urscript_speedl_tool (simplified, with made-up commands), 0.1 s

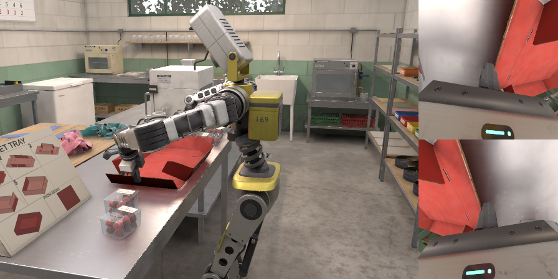R -121 533 1992, -11 90 -41, 24 43 87, 0. L -276 533 1393, 11 90 41, 23 -43 87, 0. Base. Camera 586, 0 26 97, 100 0 0

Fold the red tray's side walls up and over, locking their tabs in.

right: speedl(in_tool([-0.003, -0.053, -0.001, 0.23, -0.01, 0.00]), a=5)
right: rq_move(255)
left: speedl(in_tool([-0.001, 0.051, -0.002, -0.19, 0.00, -0.01]), a=5)
left: rq_move(255)
set_base([0.000, 0.000, 0.00])
